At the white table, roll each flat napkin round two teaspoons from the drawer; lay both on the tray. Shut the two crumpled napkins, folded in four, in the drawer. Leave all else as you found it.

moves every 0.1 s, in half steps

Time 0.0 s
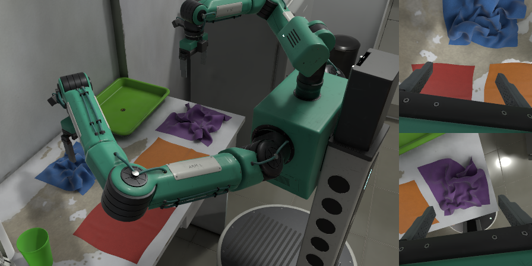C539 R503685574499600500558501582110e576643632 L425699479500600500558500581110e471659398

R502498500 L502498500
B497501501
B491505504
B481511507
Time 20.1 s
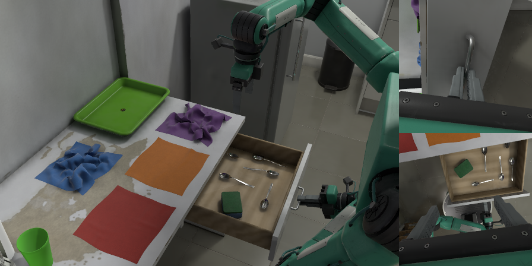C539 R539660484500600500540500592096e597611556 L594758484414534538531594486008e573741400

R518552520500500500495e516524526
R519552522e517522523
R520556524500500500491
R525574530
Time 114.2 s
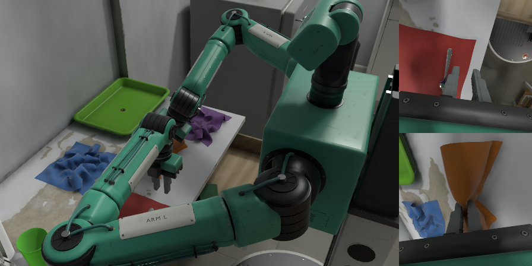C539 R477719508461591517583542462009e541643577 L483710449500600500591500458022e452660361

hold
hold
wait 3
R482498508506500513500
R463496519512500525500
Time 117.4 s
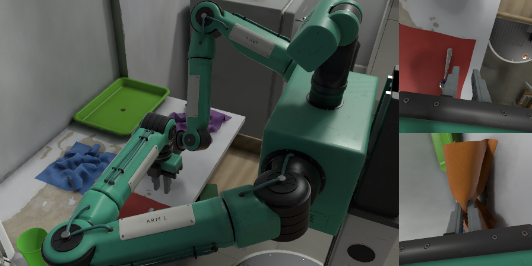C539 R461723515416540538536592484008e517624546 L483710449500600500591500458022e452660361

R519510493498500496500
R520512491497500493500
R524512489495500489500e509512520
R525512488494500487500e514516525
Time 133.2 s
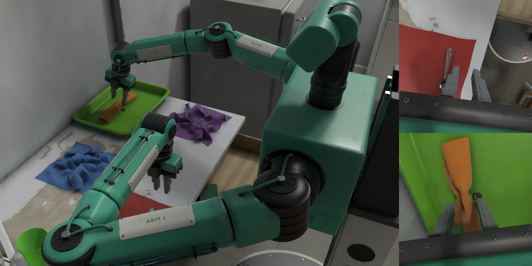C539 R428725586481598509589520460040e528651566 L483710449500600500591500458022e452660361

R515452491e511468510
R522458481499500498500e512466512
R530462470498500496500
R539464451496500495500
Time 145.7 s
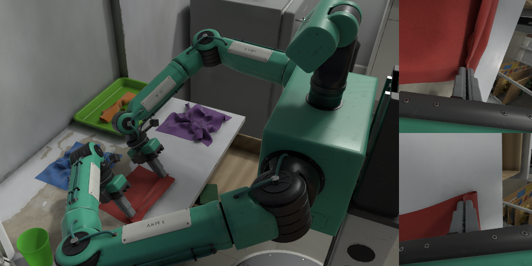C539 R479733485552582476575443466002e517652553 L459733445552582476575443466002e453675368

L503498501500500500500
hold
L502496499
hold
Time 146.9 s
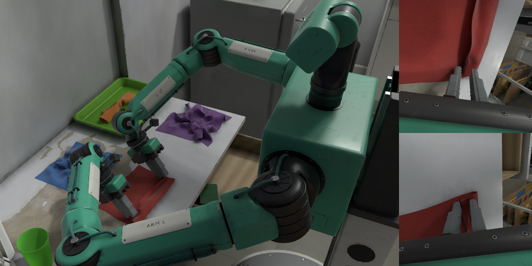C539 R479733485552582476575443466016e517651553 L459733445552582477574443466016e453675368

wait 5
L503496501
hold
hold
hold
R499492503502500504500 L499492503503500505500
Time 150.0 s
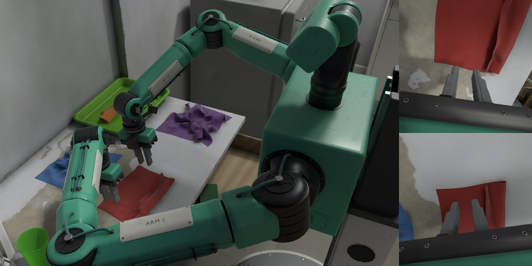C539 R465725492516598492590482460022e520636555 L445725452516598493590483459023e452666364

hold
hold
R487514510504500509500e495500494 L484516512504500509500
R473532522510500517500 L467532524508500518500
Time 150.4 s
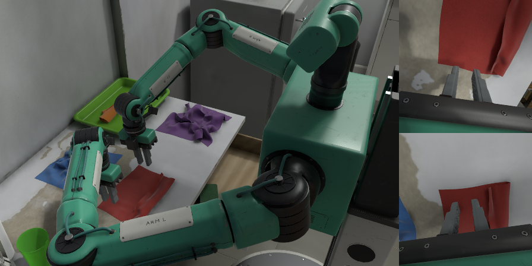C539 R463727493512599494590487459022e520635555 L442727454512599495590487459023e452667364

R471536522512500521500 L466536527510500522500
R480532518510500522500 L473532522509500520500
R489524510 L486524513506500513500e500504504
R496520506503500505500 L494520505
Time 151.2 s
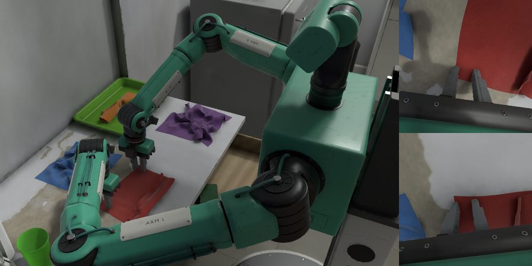C539 R458737496500600500591500459022e518638553 L437737458501600500591500459023e452670366

R503504501
hold
L502502499500500500497
L502500499500500500490
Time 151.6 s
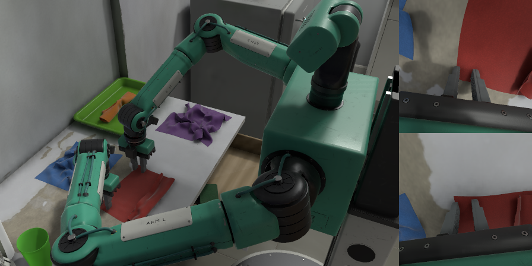C539 R458737496500600500591500459022e518639553 L437737458500600500591500459013e452670366

hold
L502500499498500501509
hold
L503500501500500500500
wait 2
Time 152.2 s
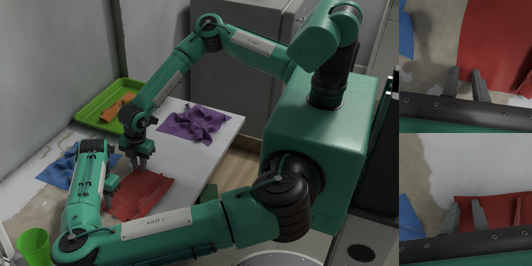C539 R458737496500600500591500459022e518639553 L437737458500600500591500459022e452670366

R503504501500500500496 L502500499500500500496
R504504500 L504500498
R506504499500500500496 L505500497500500500496
R508504498 L505500497
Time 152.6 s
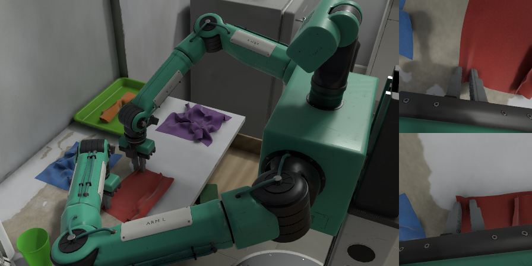C539 R458737496500600500591500459015e518638553 L437737458500600500591500459014e452670366

R508504498499500498496 L507500497500500500496
R510504498 L508500498
R508504498500500500497 L508500498500500500497
R508504498
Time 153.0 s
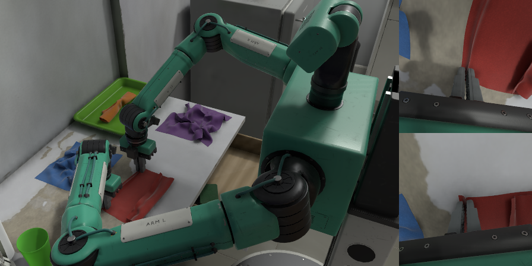C539 R459737496500600500591500459006e519638554 L438737457500600500591500459004e452670365

R506504499500500500497 L504500498500500500497
R506504499 L504500498
hold
hold
hold
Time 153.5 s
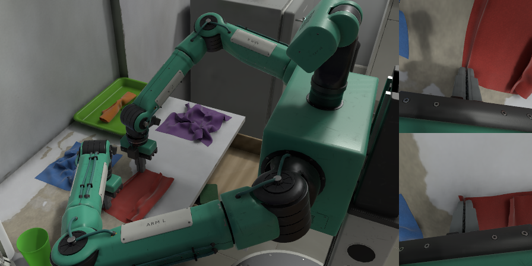C539 R459737495499600500591501459002e519638554 L438737457500600501591500459002e452670365

R506492499499500498505 L504490500500500500505
R506482499 L506480499
R506472499 L507470497
R509468496 L509468496
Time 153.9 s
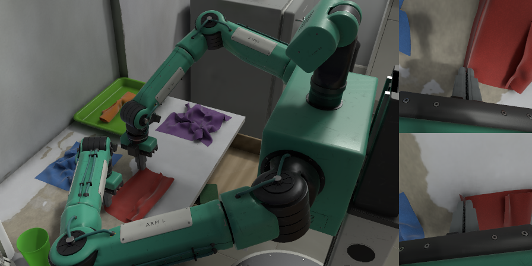C539 R460733495500600499591500459002e520636554 L439733457500600501591500459002e452669364

R511468495 L511468495
R511468495 L511468495
R514468496501500502500e504476498 L514468496499500503500
R515466495503500505500 L517466494500500504500
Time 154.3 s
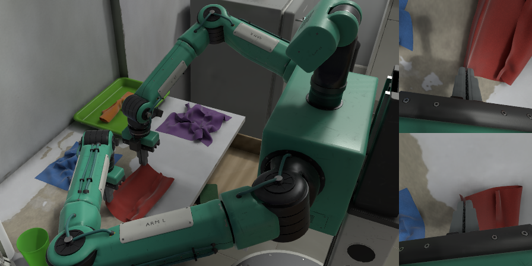C539 R463727494499600500591501459002e521632555 L442727456499600500591501459002e452666363

R521464493503500507500 L520464491503500505500
R525464488503500505500 L524464489503500505500
R527466487504500505500 L528466489503500505500
R527470487504500505500 L530470488503500505500
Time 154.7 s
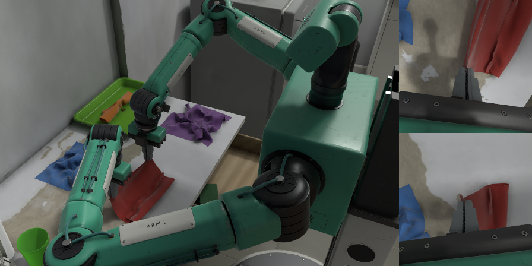C539 R467720492495600503591506459002e524625556 L447720453494600503591506459002e452664359

R531474486503500505500 L531474486503500507500
R533476485503500507500 L533476485503500507500
R537480485504500509500 L537478485503500507500e502486481
R539482484504500509500 L539480484503500507500
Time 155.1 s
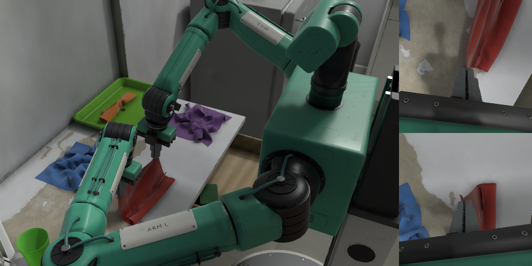C539 R474715489489599505590512459002e526619556 L453715450489599505590512459002e453661355

R543484482504500509500 L542484481504500509500
R540486481503500507500e505474491 L540486481504500509500
R527492487502500504500 L527492487
R511496495501500502500 L511496495
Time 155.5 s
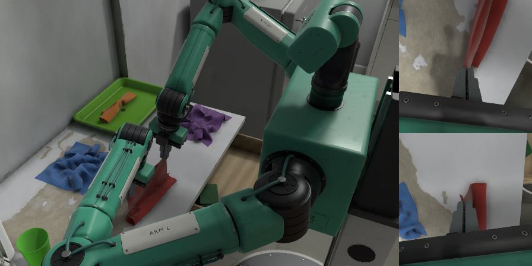C539 R481713486485599507590517459002e527614555 L460713447484598508590518459002e454660351

hold
hold
hold
R504498500 L504498500
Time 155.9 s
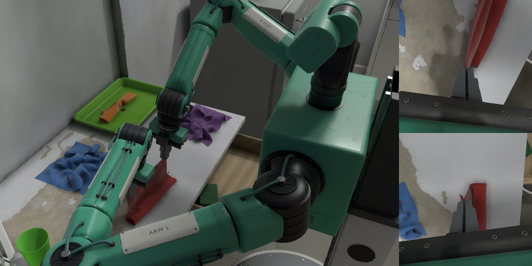C539 R481713486485599507590517459002e527614554 L460713447485599507590517459002e454660351

R514498496502500504500 L514498496502500504500
R522498490503500507500 L524500491503500507500
R529500487504500509500 L529500487504500509500
R529502487504500509500 L529502487504500509500
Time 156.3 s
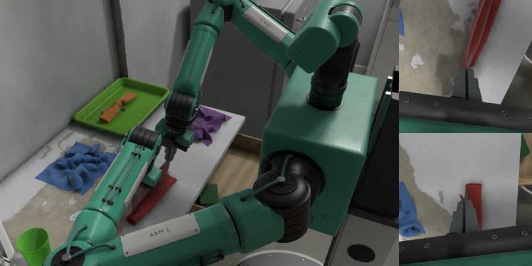C539 R485713484480598509589522460002e527612553 L464713445480597510589523460002e455660349

R530506488504500509500 L528506489504500509500
R530512488504500509500 L530512488504500509500
R530518488504500509500 L532518488504500509500
R529522487504500509500 L531522486502500508500
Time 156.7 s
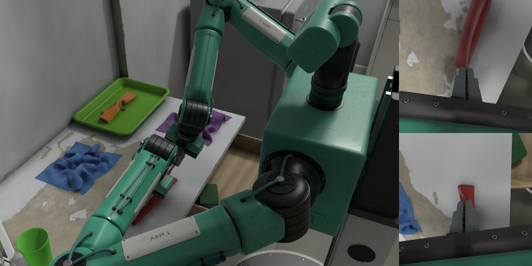C539 R491717481474596512587529461002e525612550 L470716443473596513587530461002e456663347

R527524487504500509500 L527524487502500508500
R525524488504500509500 L524524491503500507500
R523526492 L523526492503500505500
R521528493e483518486 L523526492
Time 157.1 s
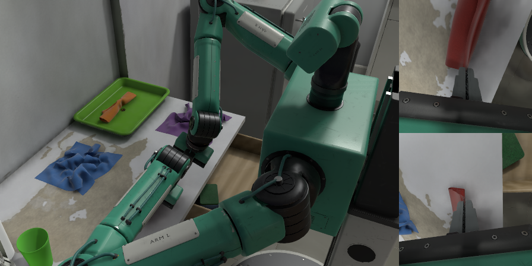C539 R496722479469594514586534461002e521615547 L475722440469594514586534461002e457667347

R519528493 L519528493
R516526492 L517528494
R515526493 L515526495
R514524496 L513522494
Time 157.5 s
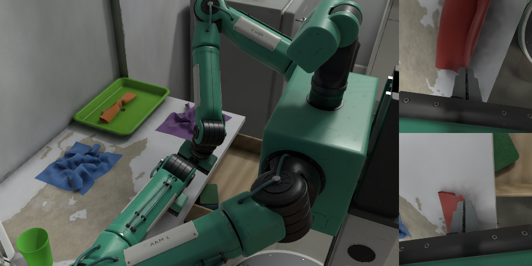C539 R499727478469594514586534461002e518619544 L478727439469594514586534461002e458671347

R514522496498500496500 L513522494498500496500
R512520497497500493500 L512520497497500493500
R510516498495500489500 L510516498495500489500
R508512498495500489514 L508510498495500489514
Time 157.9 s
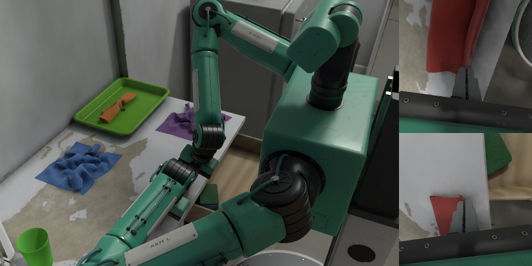C539 R501732477475596511588528460002e517623545 L480732438475596511588528460002e458673346

L504504500
hold
hold
hold
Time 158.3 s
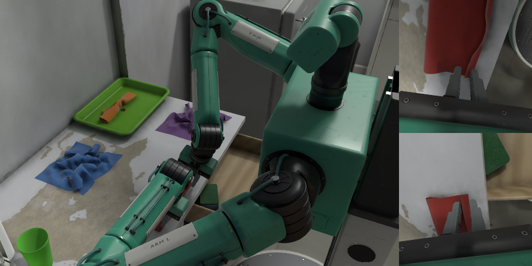C539 R501733477476597511588526460016e517624545 L480733438476597511588526460016e458673346

hold
R509488496497500495503 L509488496497500495503e497486499
R515478493496500491506 L515478493496500491506
R514472496493500490500e516478510 L514472491495500489500
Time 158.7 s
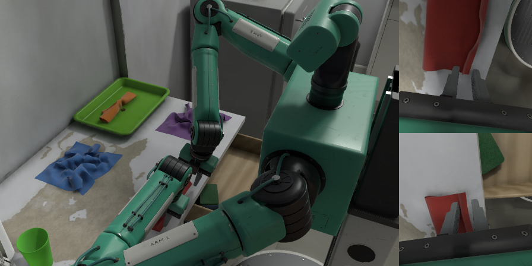C539 R503730476480598509589522460022e518622546 L482730437480598509589522460022e458671346

R510474498493500490507 L510472493495500489500
R504474498496500491500 L503470492496500491500
R496474495496500491506 L495468489496500491500
R486474493496500491500 L487466482496500491500
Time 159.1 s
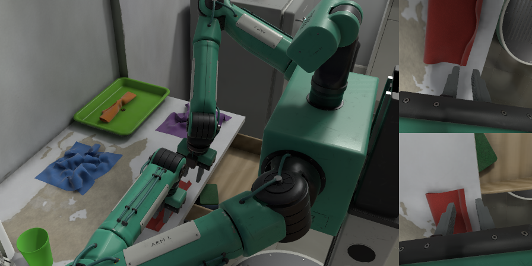C539 R503725475487599506590515459035e520618548 L482725435487599507590515459022e458667344

R476474491496500491507 L481464473496500491500
R466474489496500491500 L472462469494500492500
R457476489496500491507 L465462463494500492500
R450476488496500491500 L458460458497500493500
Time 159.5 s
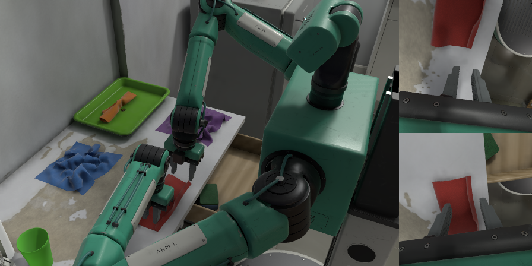C539 R496720473493600503591507459049e521618549 L476717429493600503591507459022e461661336

R443476487497500493506 L452458454497500493500
R433476485495500494500 L445456448496500491500
R434478486495500494500e483514483 L444458451496500491500
R457486493497500495500e489506485 L463472468
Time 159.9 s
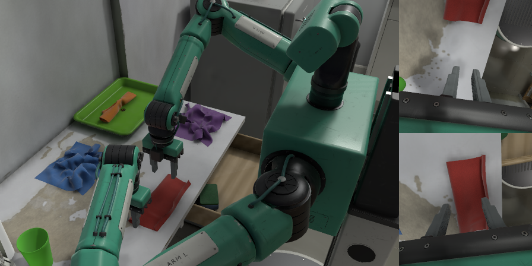C539 R481715469500600500591500459055e518620546 L463708417500600501591500459022e467656325

R486494498 L489488490
hold
hold
hold
hold
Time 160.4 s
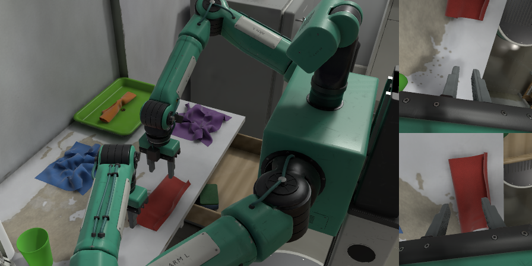C539 R480715469500600500591500459055e518620545 L463707417500600500591500458022e468656323

R487530486500504500500
R475560474500508500497
R474570472500510500500
R480556481499508503500
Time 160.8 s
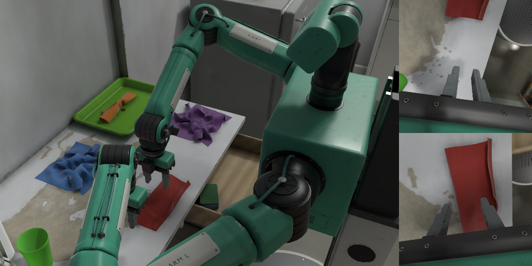C539 R476725465501600500589499455052e513627539 L463707417500600500591500459022e468656323

R493542490499506503500
R501534497
R502530499
R503526501
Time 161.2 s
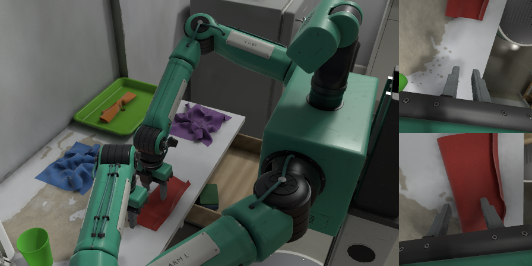C539 R474733463500600500588500452052e510633537 L463707417500600500591500458022e468656324

R501518502
R501510502
R503504501
hold
